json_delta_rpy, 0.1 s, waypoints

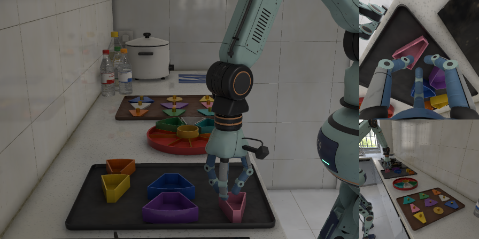R 397 251 67, 0 0 -100, 96 26 0, 25, tips 0 -21 146, 18 10 146, -18 10 147. Base. Camera 502 1127 514, 0 -95 -30, -100 1 -1

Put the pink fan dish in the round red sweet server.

{"arm": {"position": {"x": 0.4, "y": -2.4, "z": -14.6}, "rotation": {"roll": 0.1, "pitch": 0.0, "yaw": 0.3}, "grip": 0.11, "thumb": {"thumb_x": 0.0, "thumb_y": 6.0, "thumb_z": 0.0}, "index": {"index_x": -3.0, "index_y": -2.0, "index_z": 0.0}, "middle": {"middle_x": 4.0, "middle_y": -2.0, "middle_z": 0.0}}, "base": {"forward": 0.2, "left": 0.5, "turn_left": 0.0}}
